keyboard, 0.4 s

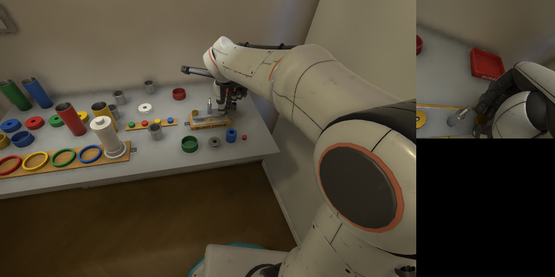R 61 488 601, 0 100 1, 31 -1 95, 17, tips 21 46 177, 33 84 178, 9 83 179, -14 57 93, -30 56 84. Base. Camera 556, 0 74 67, 100 0 0

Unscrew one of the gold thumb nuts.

> x17 thumb 3 23 -10 index -1 -11 -4 middle -1 -10 -5 ring -1 0 -6 little 1 1 -5
